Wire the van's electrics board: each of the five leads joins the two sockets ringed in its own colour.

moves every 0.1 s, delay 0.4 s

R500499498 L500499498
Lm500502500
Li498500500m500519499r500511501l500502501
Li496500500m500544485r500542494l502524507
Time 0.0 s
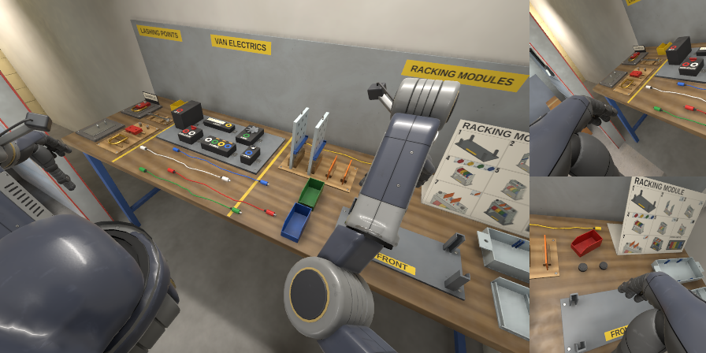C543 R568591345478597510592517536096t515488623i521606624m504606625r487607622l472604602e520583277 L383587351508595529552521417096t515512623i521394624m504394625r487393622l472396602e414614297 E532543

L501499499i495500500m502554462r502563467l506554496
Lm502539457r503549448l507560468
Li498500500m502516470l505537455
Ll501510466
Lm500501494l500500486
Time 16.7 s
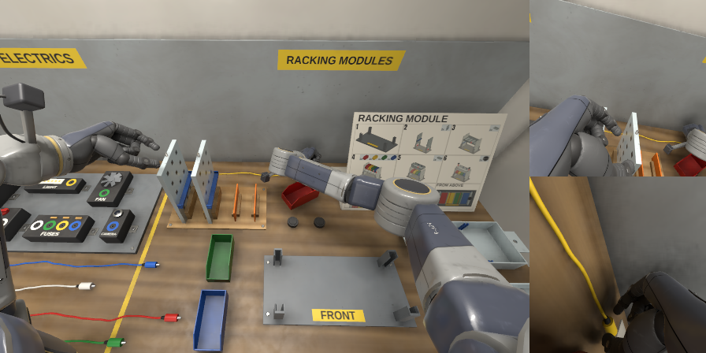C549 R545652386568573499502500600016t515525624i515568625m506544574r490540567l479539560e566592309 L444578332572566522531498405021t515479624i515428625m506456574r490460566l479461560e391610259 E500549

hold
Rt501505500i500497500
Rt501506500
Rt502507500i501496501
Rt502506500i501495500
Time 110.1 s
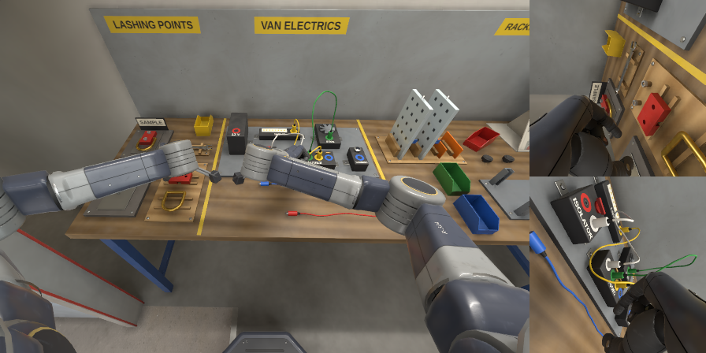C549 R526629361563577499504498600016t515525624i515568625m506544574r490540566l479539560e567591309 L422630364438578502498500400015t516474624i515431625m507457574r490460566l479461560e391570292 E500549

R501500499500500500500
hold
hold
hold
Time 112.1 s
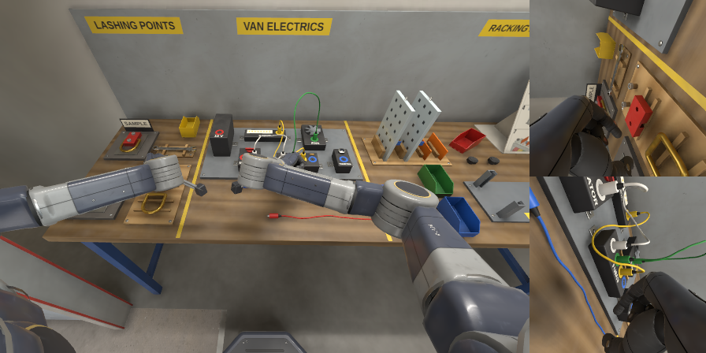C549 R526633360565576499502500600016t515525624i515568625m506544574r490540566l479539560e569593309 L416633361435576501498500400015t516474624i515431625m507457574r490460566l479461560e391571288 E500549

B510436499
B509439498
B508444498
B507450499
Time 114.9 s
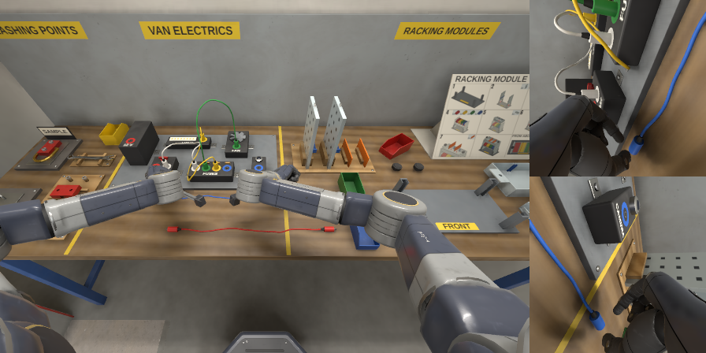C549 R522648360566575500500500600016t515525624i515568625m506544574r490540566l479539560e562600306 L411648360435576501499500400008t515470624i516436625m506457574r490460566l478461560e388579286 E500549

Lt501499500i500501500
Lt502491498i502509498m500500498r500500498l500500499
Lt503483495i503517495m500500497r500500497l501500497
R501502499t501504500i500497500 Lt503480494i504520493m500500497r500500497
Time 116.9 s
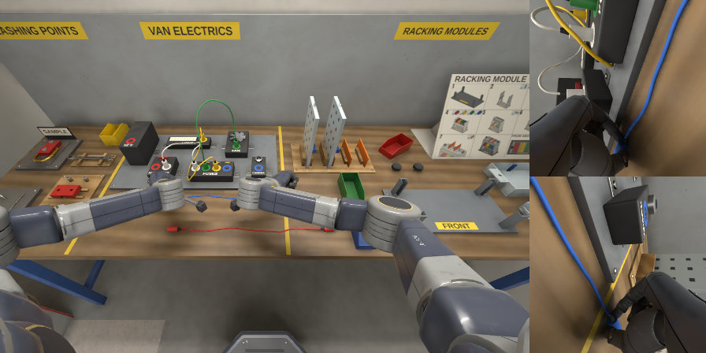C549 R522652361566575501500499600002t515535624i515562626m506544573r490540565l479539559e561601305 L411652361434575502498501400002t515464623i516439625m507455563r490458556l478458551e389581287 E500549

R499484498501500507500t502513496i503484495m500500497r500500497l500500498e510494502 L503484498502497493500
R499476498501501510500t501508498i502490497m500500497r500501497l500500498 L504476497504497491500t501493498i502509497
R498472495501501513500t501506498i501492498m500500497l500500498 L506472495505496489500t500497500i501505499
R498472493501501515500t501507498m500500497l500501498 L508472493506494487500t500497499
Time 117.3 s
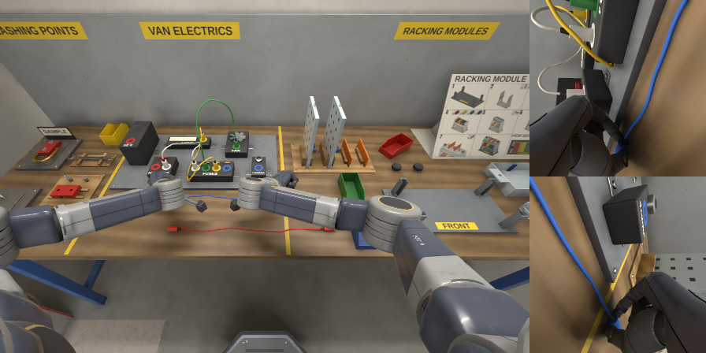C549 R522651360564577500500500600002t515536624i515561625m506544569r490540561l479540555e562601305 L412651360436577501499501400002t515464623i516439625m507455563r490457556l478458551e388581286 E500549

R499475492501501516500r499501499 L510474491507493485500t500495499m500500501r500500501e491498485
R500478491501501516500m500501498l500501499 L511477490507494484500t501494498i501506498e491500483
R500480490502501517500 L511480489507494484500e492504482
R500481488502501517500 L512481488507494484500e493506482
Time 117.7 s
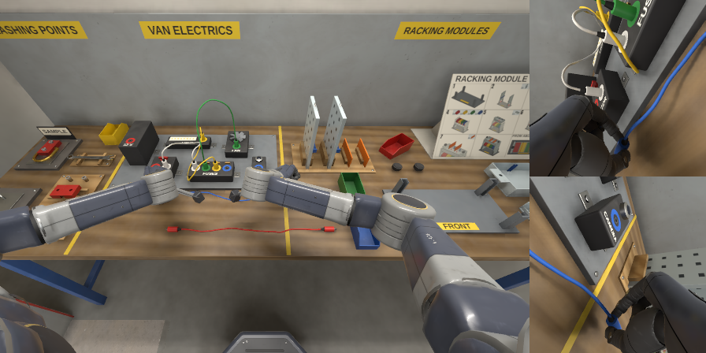C549 R521643359553585501501498600003t515535624i516561626m506544566r490541558l479540553e567599305 L414643359446584503504506400003t515466624i516439625m507455563r490457556l478458551e385579282 E500549

R500481488502501517500 L512481487507494484500
R500482488501502517500 L513482486507493484500
R499484486501502517500 L515484485507493484500
R499486484502501517500e513512483 L517485484507494484500
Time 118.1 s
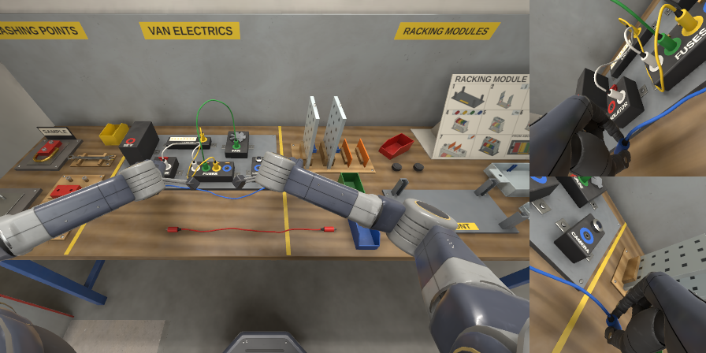C549 R519633355528596503503496600004t515534624i515561626m506545563r490542557l478541552e577602300 L419633355469595508518514403004t515466624i516439625m507455563r490457557l478458551e380580272 E500549

R498489482502501517500 L519488481507494485500
R497491480502501517500 L522490478506494485500
R497492479502501517500 L525492477507494484500e506520484
R497493479501501517500 L525493477507493484500
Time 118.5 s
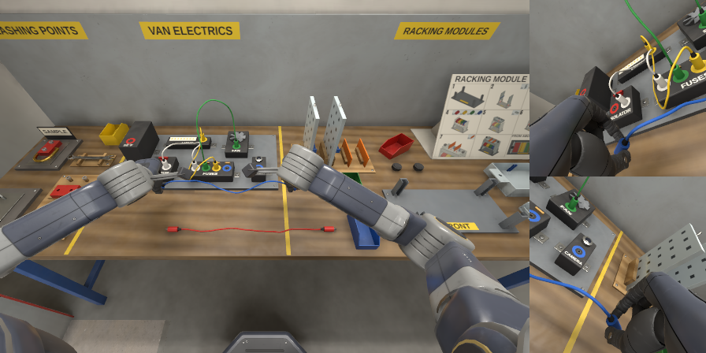C549 R517625350502600505507495600004t515534624i515561626m506545563r490542557l478541552e583607293 L426626349492598517531519407004t515466623i516439625m507455563r490457557l478458551e378586263 E500549

R496494478501501517500 L526494476507494484500
R496494478502501516500 L526494476507494484500
R496494479502501516500 L526494477506493485500
R496495484501500516500e496518465 L525495481506493485500e516524490
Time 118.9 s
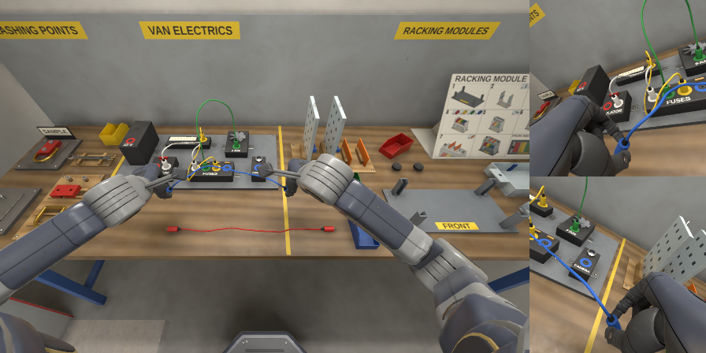C549 R515621342477597509510493599004t515534624i515561626m506545563r490542557l478541552e586616281 L436621341513595527544519412004t515466623i516439625m507455563r490457557l478458551e380595255 E500549

R496495496501500514500e497511475 L523496492507492487500
R497497509501499511500e498505489 L521497503506489490500
R497499526500497508500e503496507 L518499517505486492500
R498500540500496506500e507488522 L516501529504484494500
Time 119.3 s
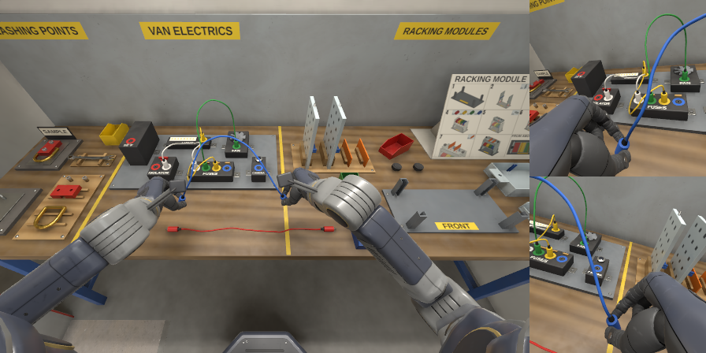C549 R512618333454588512513494599004t515534624i515561626m506545563r490542557l478541552e584625266 L448619332531587539557515419004t515466623i516439625m507455563r490457557l478458551e387607249 E500549

R499501548500496504500t501509497i502491497r500501499e508483530 L515502535504483496500
R499500551500496504500t501511497i502489497l500501500e506480533 L515502537504483497500t501493498
R498499552500496504500t501512496i502488496e503478534 L514502538504483497500t501491498i501508498
R498500552500496503500t502514495i502486495e499478533 L514502537504482497500t501493498i500507498r500500499
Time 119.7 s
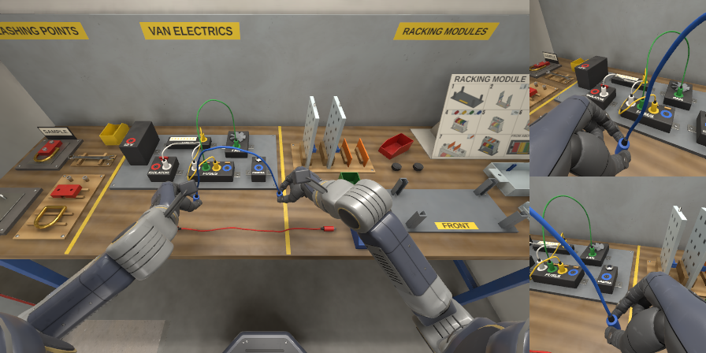C549 R510617338442581511512495599004t515534624i515561626m506545563r490542557l478541552e584625265 L456617335536578551571513430004t515466623i516439625m507455563r490457557l478458551e396616255 E500549

R498501550501495503500t502515495i502484494e495479531 L514502537504482496500t501492498i501509498m500500499
R497503547501495504500t502517494i503483494l500500499e493481528 L514504535505483496500t501494498i501507498
R496508538500493505500i503483494 L512509530505483497500
R494513527500492506500 L508513524504483497500t501492497i501509497
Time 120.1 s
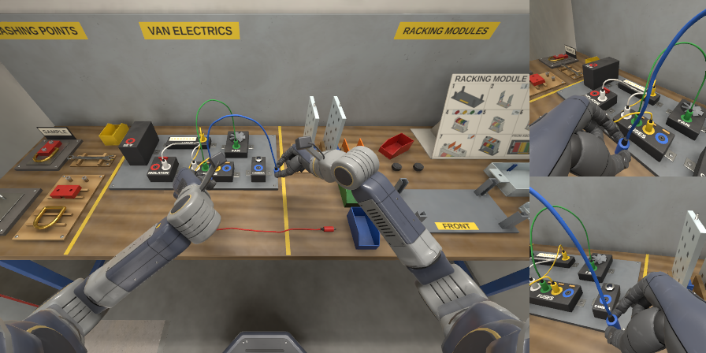C549 R509617362436577506505496600003t515535624i516561626m506545563r490543556l478542551e587614282 L462618353524573564588511455003t515465624i516439625m507455563r490457557l478458551e415620278 E500549

R493517515500491507500m500500499 L505516516503484497500t501494498i501506498
R493518506500491507500 L503517510503487497500m500500501
R494514501501493505500t502514495i501486495 L501514506503491498500t500494499
R496509499501496503500t502512496i501487496 L500509503502494499500
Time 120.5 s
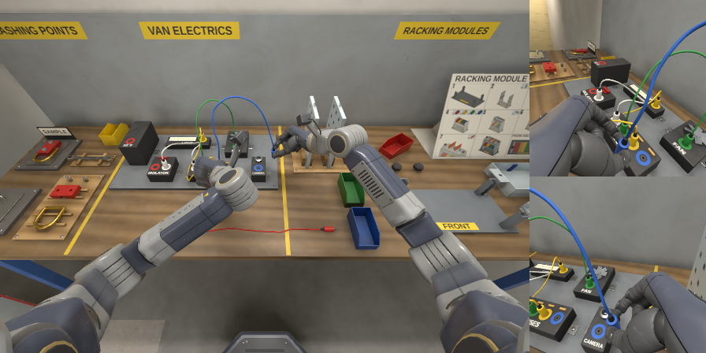C549 R507620381431572499495497600003t515535624i517560626m506545563r490543556l478542551e583608291 L467621368509568573598508480003t516466624i516439625m507455563r490457556l478458551e428617290 E500549

Rt501507498i500492498r500501499 L500504500
R500501499
Rm500500501r500500501l501500501
Rr500500501
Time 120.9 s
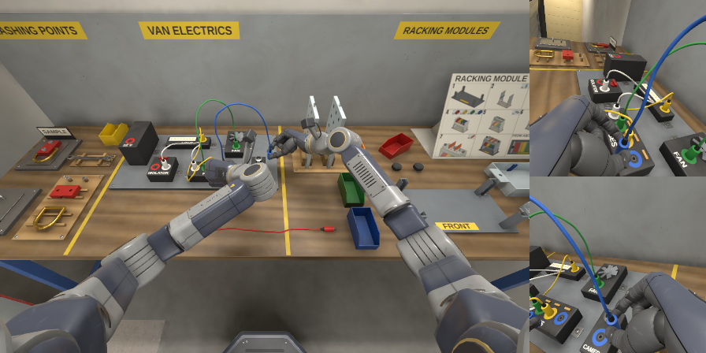C549 R505626384426566491485496599003t515535624i516560626m506545562r490543556l478542551e579609292 L468628372499565576600505497003t516466623i516439625m507455563r490457556l478458551e434616292 E500549

hold
hold
L499499499
hold
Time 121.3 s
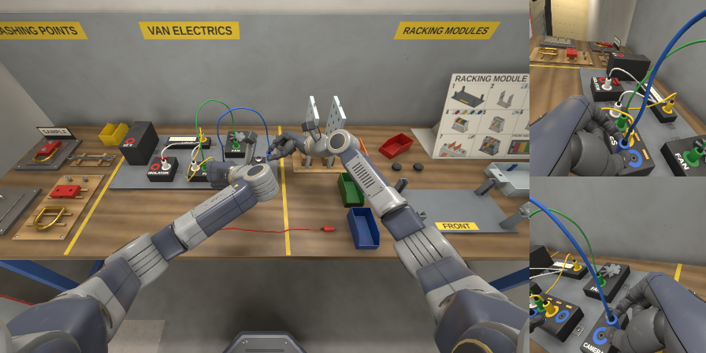C549 R504628384425565490483495598003t515535624i515561626m506545562r490543556l478542551e579610292 L468629373497565576600505500003t515466624i516439625m507455563r490457556l478458551e435617292 E500549

L499500499
Le499497503
hold
hold
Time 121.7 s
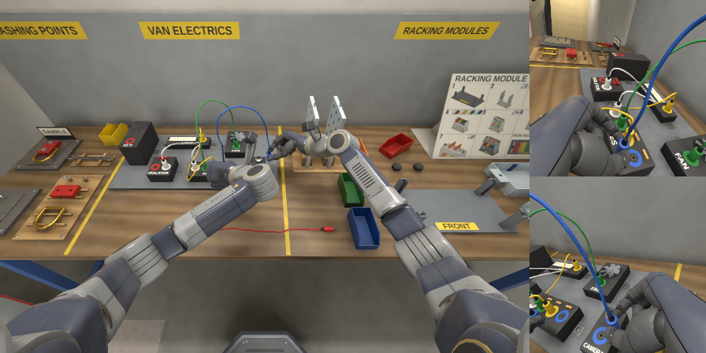C549 R504628384425565490483495598003t515535624i515561626m506545563r490543557l478542551e579610292 L467629373497565576600505500003t515466624i516439625m507455563r490457556l478458551e435617292 E500549

hold
R496500498500499500500 L499500502500500499500
R493502497500499499500 L499502505499500499500
R488504497500500498500 L499504510
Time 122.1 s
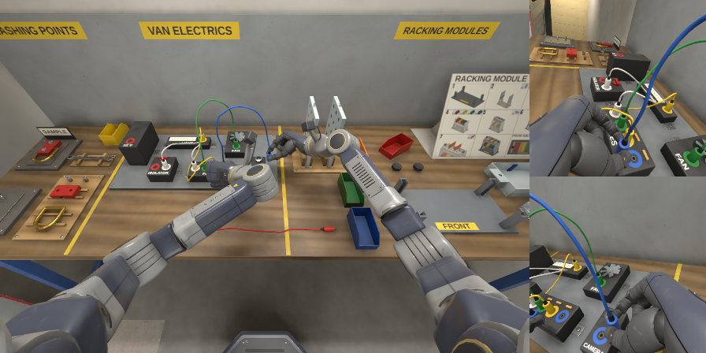C549 R504628384425565490483495598003t515535624i515561626m506545563r490543557l478542551e579610292 L467629373497565576600505500003t515466624i516439625m507455563r490457556l478458551e434616293 E500549

R484506496500500498500 L498505514499499499500
R483507496500500497500 L498506514499499499500
R486507497501500497500 L499508512499500499500
R490507497 L499508508
R495508497 L499507504
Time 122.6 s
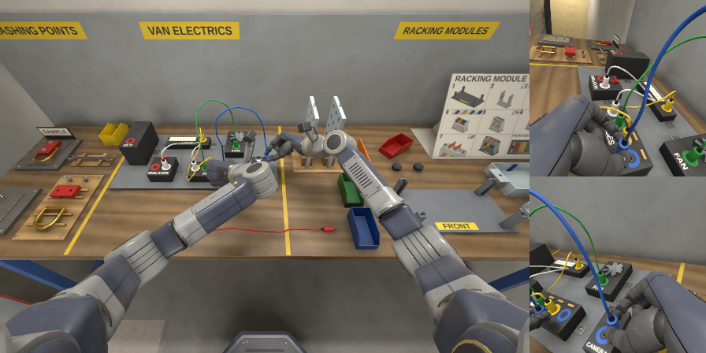C549 R501629383426567490482496598003t515535624i515561626m506545563r490543557l478542551e577610293 L467631376497566575600504500003t515466624i516439625m507455563r490457556l478458551e435615294 E500549

R498506498 L500506501
R499505499 L500505499
R500503499 L500504498t501493498i501505499r500500501
R500503499i502490497 L500504498499500500500t501491497i501507498
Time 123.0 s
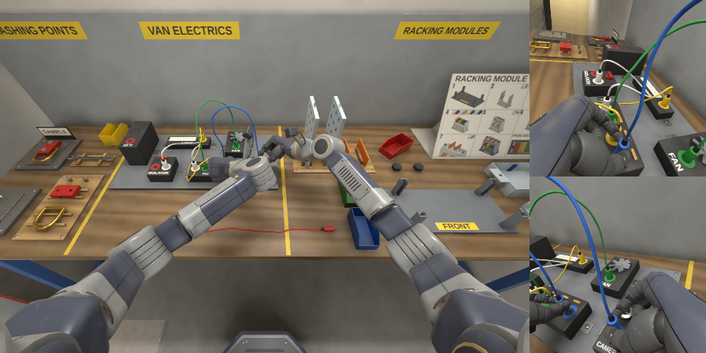C549 R496633382428569490482496598003t515535624i515561626m506545563r490543557l478542551e575611293 L467634381498567574600503501003t515466624i516439625m507455563r490457556l478458551e437614295 E500549

R500503499t501510497i502488496 Lt500490497i501509498r500500499
Rt500511496i502487495r500500499e501497503 Lt499489496i501511496r500500499
Rt500513496i502486495 Lt499488496i501513496m500500499
Rt500515495i502484495 Lt499487495i502515495
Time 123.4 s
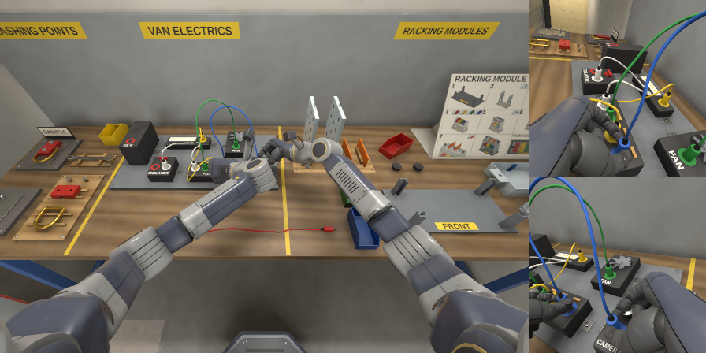C549 R495634382428569490482495598003t515535624i515561626m506545563r490543557l478542551e574611293 L467636382498566575600503501003t517465624i516439625m507455563r490457556l478458551e437615295 E500549

Rt501517494i503483494 Lt499486495
Rl500500499 Li503516495
R499503498499500499500t501518493i503481492 L500503500t499484494i503518494
R499506499t501519493i503480492m500500499 L501506500499500503500i503518493
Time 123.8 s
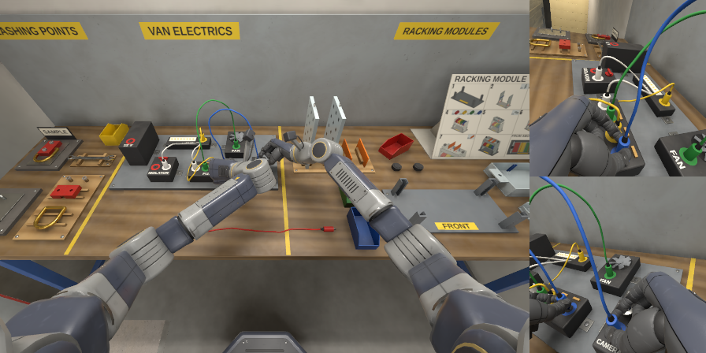C549 R495635382428569490482495598003t516535624i516560625m506545563r490543556l478542551e575611293 L467636382498567574600503501002t517464623i515439625m507455563r490457556l478458551e437615295 E500549

R499509499 L501509499499500505500
R500511499499500498500 L502511499498500505500
R500511499 L501511499498500504500
hold
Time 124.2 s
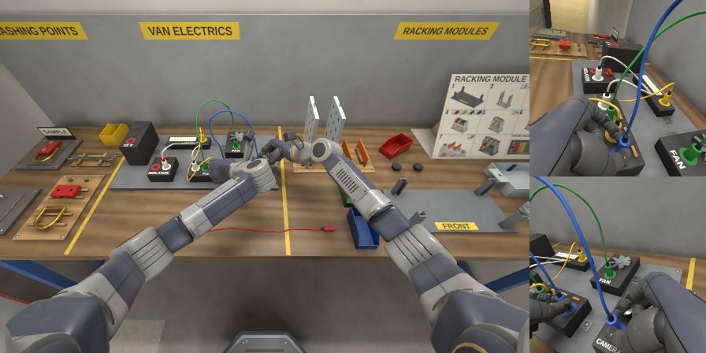C549 R495635382428569490482496598002t516535624i516560625m506545563r490543556l478542551e575611294 L467636382498567574600503501002t517464623i516439625m507455562r490457556l478458551e437615295 E500549

hold
hold
hold
hold
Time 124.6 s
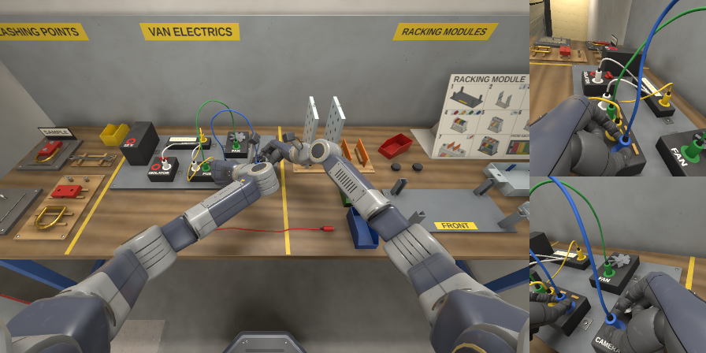C548 R495636383429569491483496598002t517535624i518560626m506545562r490543556l478542550e574611295 L467638382493566574599510501001t518463623i516439625m507455562r490457556l478458551e439614297 E500549

R499511498499499499500 L500509501t497484494
R499512499t500524490i503476489 L500512500498500501500t497479491i504523490
R499512499498500500500t500525490i503474489 L500514500t497478491i504524490
R500509498i505474489 L500511500499500501500i504524490
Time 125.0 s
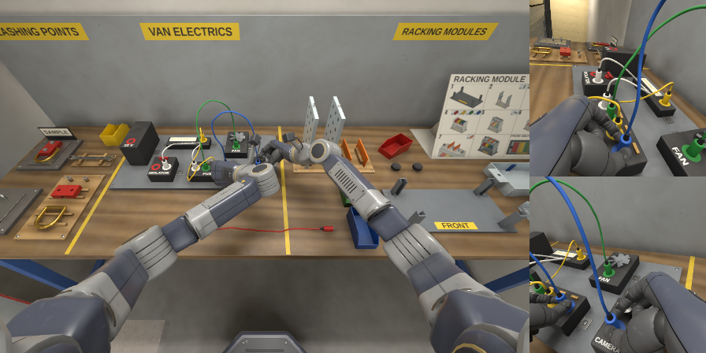C549 R495636383428569490483496598002t517535624i518560625m506545562r490543556l478542550e574611295 L467638382493566574599510501001t518463623i516439625m507455562r490457556l478458551e439614297 E500549

R500510498
L499509501
hold
hold
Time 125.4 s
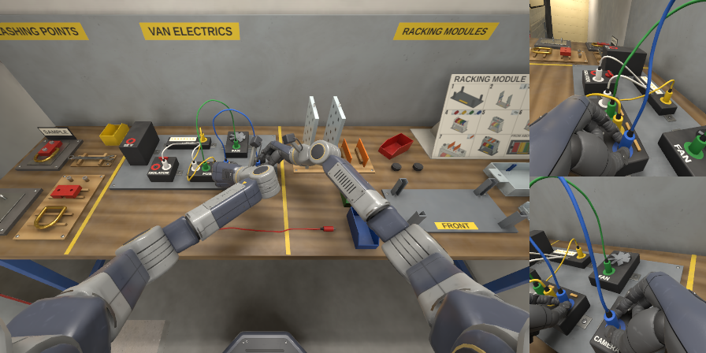C549 R495638383428569490483496598002t517536624i516560625m506545562r490543556l478542550e573611294 L467640382492567574599512501000t516462623i516440624m507455562r490457556l478458551e440615296 E500549

hold
R499504498t500522491i505476490 L499503501t499483493i500523490
R499499498t500510497i502489497 L499499500t499492497i499510496e497497503
R499499498t501500500i500501500 L499498501t500501500i497499500
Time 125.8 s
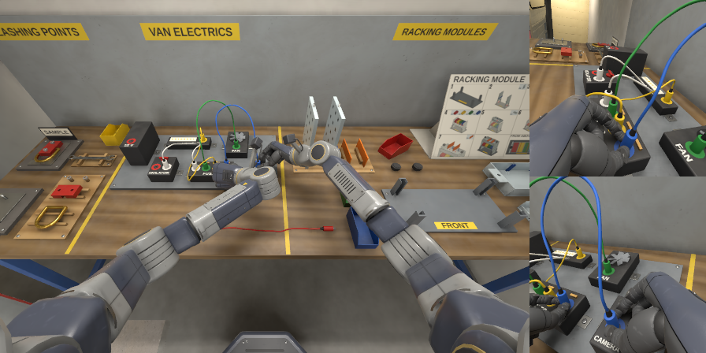C548 R495638384428568490483496598002t517536624i515560625m506545562r490543556l478542550e573612295 L467640382491566574599512501000t517461622i519440625m507455562r490457556l478458551e440615297 E500549

Rt501498500i500501500 Lt501503500i498497500
R500499498t501497500i500502500 Lt502504500i500497500
Rt500496500i500502500 Lt502503501
Lt501502501i499499500
